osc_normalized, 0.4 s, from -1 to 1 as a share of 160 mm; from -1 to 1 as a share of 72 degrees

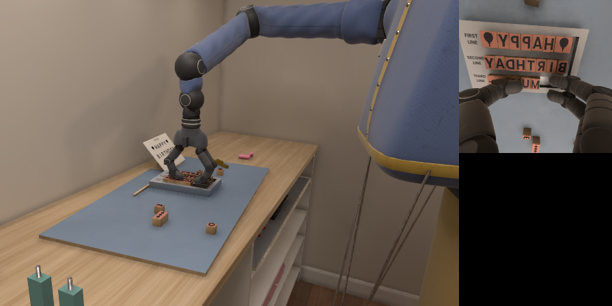R 663 -149 50, 1 1 -100, -100 7 -1, 43, tips 0 -34 159, 15 32 160, -15 32 160. Base. Camera 328 868 455, 19 -94 -28, -98 -21 5

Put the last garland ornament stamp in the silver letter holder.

[0.001, 0.021, 0.103, 0.001, 0.000, -0.021, 0.40, 0.000, -0.005, -0.005, 0.000, 0.000, 0.000, 0.000, 0.000, 0.000, 0.000, 0.000, 0.000]
